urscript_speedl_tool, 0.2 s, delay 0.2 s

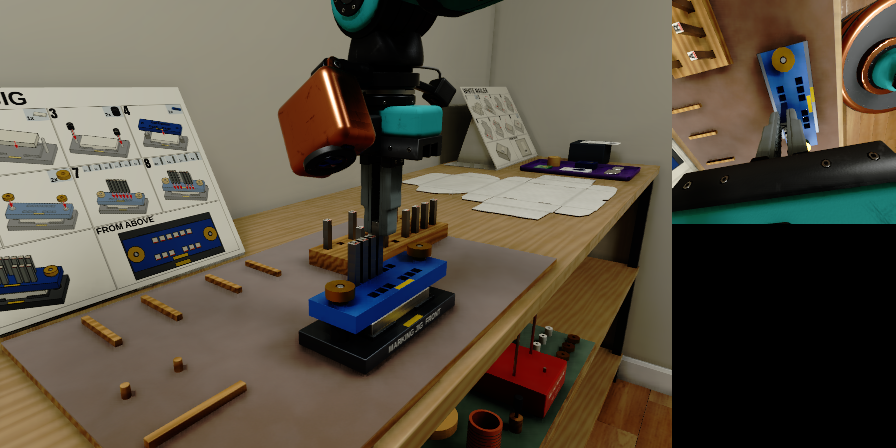R 46 136 474, 0 100 0, 77 0 -64, 9. Camera 258, 0 28 96, 100 1 0

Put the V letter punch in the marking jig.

speedl(in_tool([0.000, -0.001, 0.023, 0.00, 0.00, 0.00]), a=5)
rq_move(255)
